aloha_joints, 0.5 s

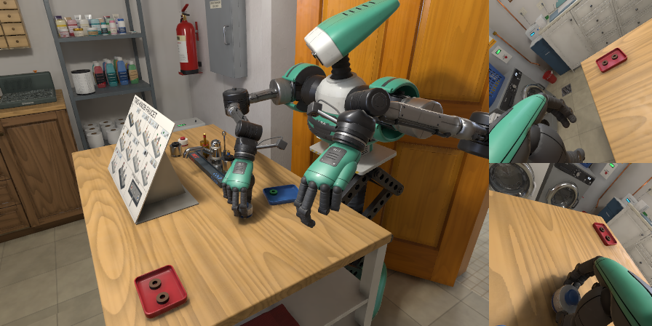R joints 96 11 -88 84 64 -59 39, 547 143 22, -1 2 -100, 75 66 0, 37, tips 15 19 124, 24 71 126, 7 72 126, -10 40 66, -21 39 60. L joints 120 81 -90 101 -103 76 -148, 545 429 171, 0 0 -100, -98 -21 0, 40, tips 14 -19 124, 24 -74 125, 7 -74 125, -10 -40 66, -21 -39 59. Torso joints 188. Base. Camera 904 801 519, -43 -79 -43, -87 49 -3
[2.095, 1.414, -1.574, 1.759, -1.799, 1.322, -2.577, 0.42, 0.014, -0.019, 0.124, 0.024, -0.074, 0.125, 0.007, -0.074, 0.125, -0.010, -0.040, 0.066, -0.021, -0.039, 0.059, 1.684, 0.185, -1.541, 1.465, 1.117, -1.030, 0.672, 0.38, 0.015, 0.019, 0.124, 0.024, 0.071, 0.126, 0.007, 0.072, 0.126, -0.010, 0.040, 0.066, -0.021, 0.039, 0.060, 0.188, 0.000, 0.000, 0.000]

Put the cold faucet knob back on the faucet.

[2.092, 1.415, -1.575, 1.760, -1.799, 1.319, -2.576, 0.42, 0.015, -0.019, 0.124, 0.024, -0.075, 0.125, 0.007, -0.074, 0.125, -0.010, -0.041, 0.065, -0.022, -0.040, 0.059, 1.707, 0.192, -1.545, 1.476, 1.137, -1.034, 0.675, 0.18, 0.020, 0.063, 0.108, 0.021, 0.049, 0.118, 0.005, 0.051, 0.117, -0.010, 0.040, 0.061, -0.020, 0.039, 0.056, 0.189, 0.000, 0.000, 0.000]
